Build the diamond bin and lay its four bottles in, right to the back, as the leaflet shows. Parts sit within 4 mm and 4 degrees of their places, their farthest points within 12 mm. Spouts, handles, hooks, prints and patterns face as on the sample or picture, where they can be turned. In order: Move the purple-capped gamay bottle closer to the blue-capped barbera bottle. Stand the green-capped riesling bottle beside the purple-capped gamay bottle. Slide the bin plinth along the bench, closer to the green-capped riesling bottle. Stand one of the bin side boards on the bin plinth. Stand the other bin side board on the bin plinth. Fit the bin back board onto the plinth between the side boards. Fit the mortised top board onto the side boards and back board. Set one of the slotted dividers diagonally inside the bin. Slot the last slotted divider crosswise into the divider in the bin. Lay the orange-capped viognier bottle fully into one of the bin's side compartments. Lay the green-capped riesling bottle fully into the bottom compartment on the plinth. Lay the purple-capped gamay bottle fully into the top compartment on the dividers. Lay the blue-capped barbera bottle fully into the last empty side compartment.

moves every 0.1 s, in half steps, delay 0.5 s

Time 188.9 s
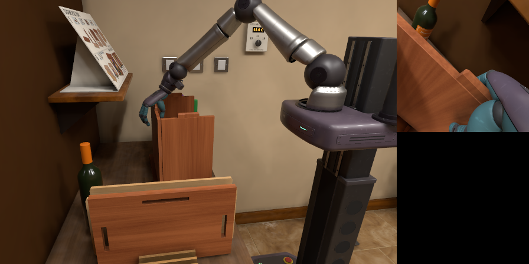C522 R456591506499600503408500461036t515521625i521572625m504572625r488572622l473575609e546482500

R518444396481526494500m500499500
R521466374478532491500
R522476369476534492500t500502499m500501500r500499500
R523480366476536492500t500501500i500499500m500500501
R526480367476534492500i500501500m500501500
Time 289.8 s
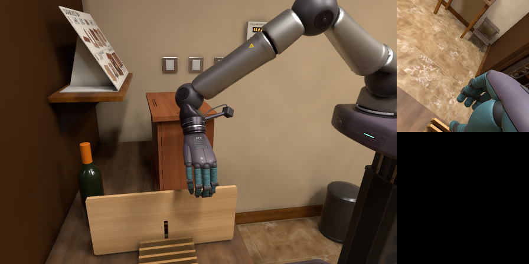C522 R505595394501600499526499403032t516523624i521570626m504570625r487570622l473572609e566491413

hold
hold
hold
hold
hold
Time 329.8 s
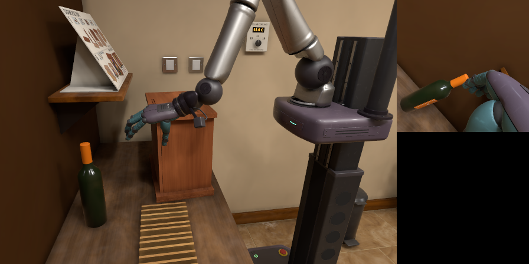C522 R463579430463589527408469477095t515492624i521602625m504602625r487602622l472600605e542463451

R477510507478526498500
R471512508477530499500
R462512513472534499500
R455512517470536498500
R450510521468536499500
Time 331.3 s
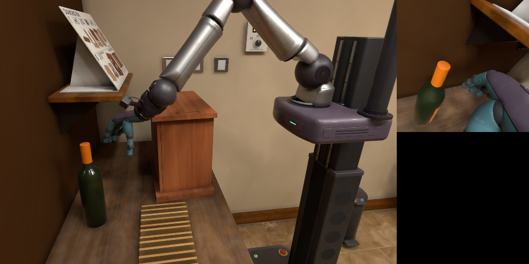C522 R438588437475596488422487561095t515492624i521602625m504602625r487602622l472600605e528477457

R492498506494506501500
R499498503
hold
hold
hold
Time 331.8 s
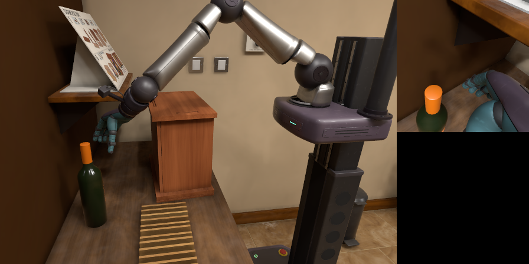C522 R426588441469592475435499576095t515492624i521602625m504602625r487602622l472600605e523484463

hold
R502498499
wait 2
R497518495
R491538491
R481564485
R474576480501500502500
R472584476
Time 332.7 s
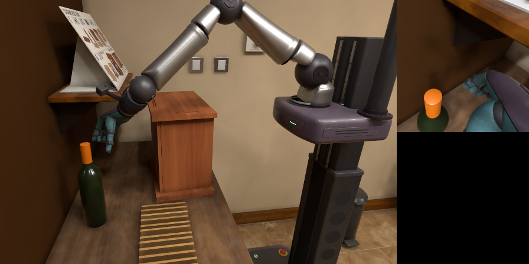C522 R425588442469591474437500577095t515492624i521602625m504602625r487602622l472600605e522484464

R472586476
R474582480
R476574481
R481560485
R487544489
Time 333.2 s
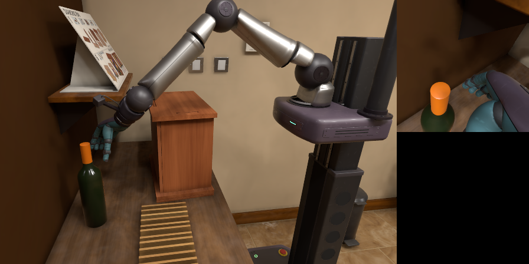C522 R422596439469591474437500577095t515492624i521602625m504602625r487602622l472600605e518492461

R493524495
R498510496
hold
Rt500506500i500494500m500495500r500496500l500495502
hold
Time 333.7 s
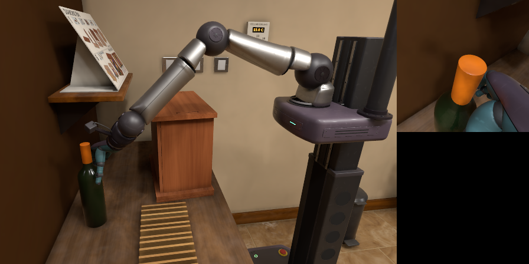C522 R416613434468591475437500577095t515492624i521602625m504602625r487602622l472600605e512508456

Rt500506500i500495500m500495500r500496500l500495502
Rt500506500i500495500m500495500r500495500l500494502
Rt500506500i500494500m500495500l500494501
Rt500506500m500495500r500495500l499496500
Rt500506500i500499500m500495500r500495500l499500499
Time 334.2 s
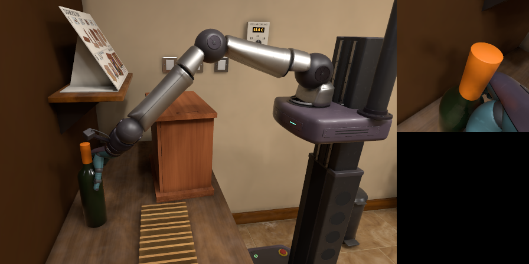C522 R415617433468591474437500577093t515493624i521600625m504601625r487601622l472599605e511512455

Rt500506500m500495500r500495500l499502499
Rt500502500i500498500m500499500r500493500l499505498
Rt501519500i500488501m500495500r500495500
Rt502537494i500479499m500490499
Rt504550487i499472497m500485498
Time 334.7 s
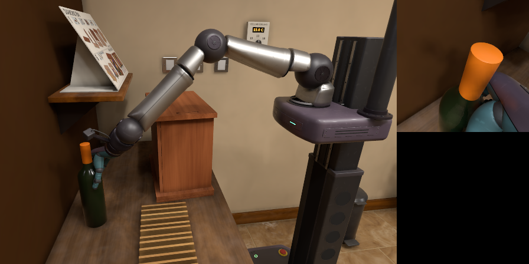C522 R415617433468591475437500577074t515503624i521592625m504592625r488594622l474583611e511512455

R502496504t504548487i499472497
R502484504t504548486i499470497m501483498r500498500l499502499
R502468504i499469497r500493499l499502499
R501456502l499502499
R499448503
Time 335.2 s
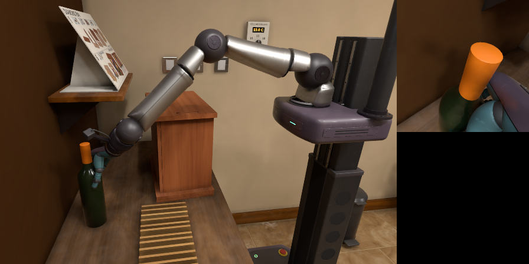C522 R415617433468591474437500577068t515508624i521591625m504591625r488586622l473584611e511512455

R501458502
R504466503
hold
hold
hold
hold
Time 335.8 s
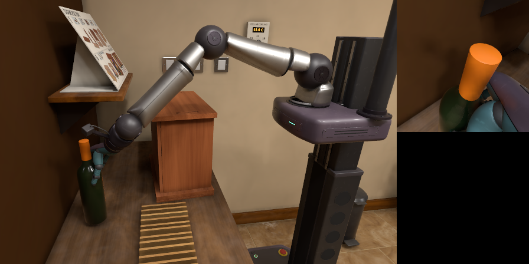C522 R415612433468591474437500577067t514509625i521591625m504591625r487584621l474582611e512508456

R523484501
R546476501497502499500
R580464499494506497500
R606454499491508496500r501494500l499504498
R625450498490510494500
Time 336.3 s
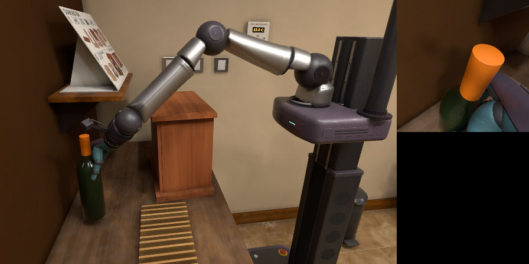C522 R415610433468591474437500577067t514509625i521591625m504591625r487584621l474582611e513507457

R633450496487512493500
R637454495486516489500
R639458494483518489500
R639462491479522486500
R641468490475524486500
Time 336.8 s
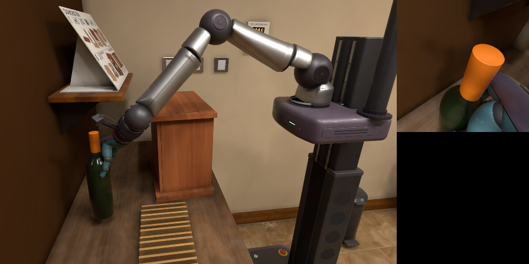C522 R425606433469591473439503579067t514509625i521591625m504591625r487584621l474582611e516497457

R639476486471528483500
R635484487468530483500
R625492485468532481500
R617498482467532479500
R611502483467532479500
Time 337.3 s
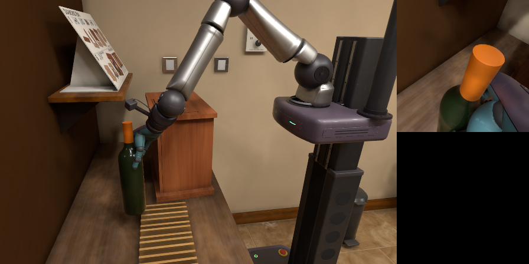C522 R453598431471589466449515584067t514509625i521591625m504591625r487584621l474583611e527478459

R608504482465532480500t507548486m501482498l499503498
R608502482466532482500
R608502482466532482500
R608502482466532482500
R606504483465532480500
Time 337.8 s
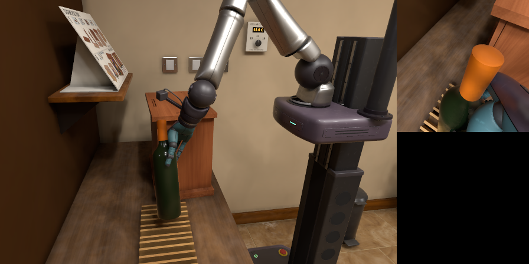C522 R480595427472584454470538588067t513509625i521591625m504592625r487585622l473583611e536467462

R603504485466530482500
R598504485468528483500
R581502487472522485500
R563500492478518489500
R539500498
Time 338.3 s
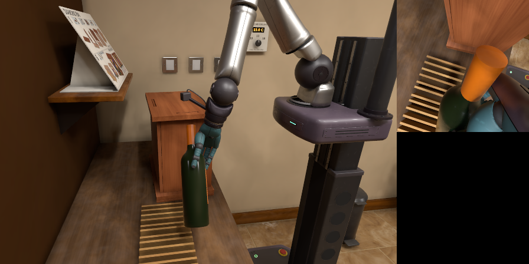C522 R501596422470575442497560580067t514509625i521591625m504592625r487585622l474583611e541463464

hold
hold
R502494504495500498500
hold
hold
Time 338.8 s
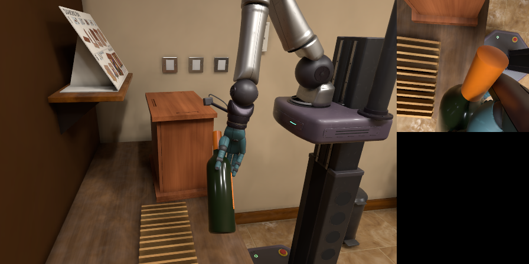C522 R519598418466567434518574565067t515510625i522591625m504592625r487585622l474583611e545460460

R504494503494500501500
R504494503
hold
hold
hold
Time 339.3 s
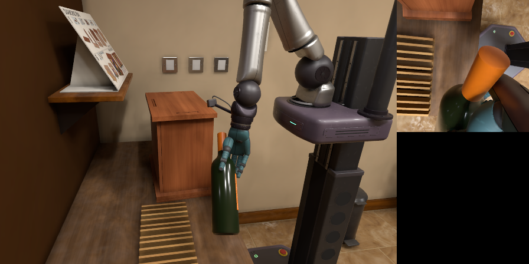C522 R521598418465566433521575563067t515510625i522592625m504592625r487585622l474583611e545460459

hold
hold
hold
R500492504
hold
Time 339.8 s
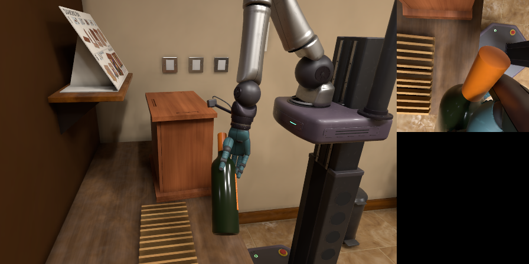C522 R522598418465565433521575562067t515510625i522592625m504592625r487585622l473583611e545460459

hold
R502492504i498468496m500481497r501493500l499503498
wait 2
B499500500
B493496500
Rt503547486l499503498 B483489500
B471481500
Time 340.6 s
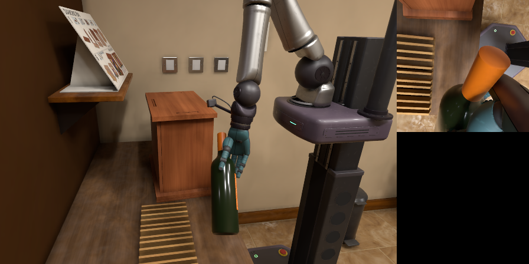C522 R521598418465565433521576562067t516510625i521592625m504592625r487584622l473583611e545460459

B460474500
B452469500
B448466500
B447466500
B449467500
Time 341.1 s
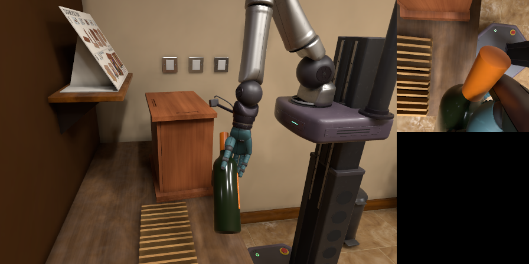C522 R524598420465565433521575562067t516510625i521592625m504592625r487584622l474583611e548460461

B455471500
B464477500
B475484500
B487491500
hold
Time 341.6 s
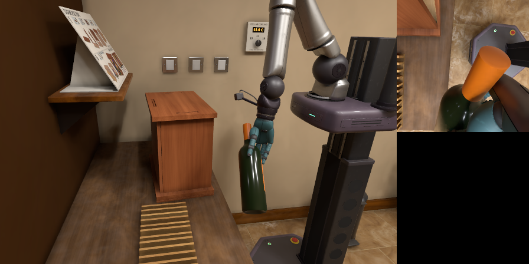C522 R548598442465565432521576562067t515510625i521592625m504592625r487584622l474582611e570460481

hold
hold
hold
hold
hold
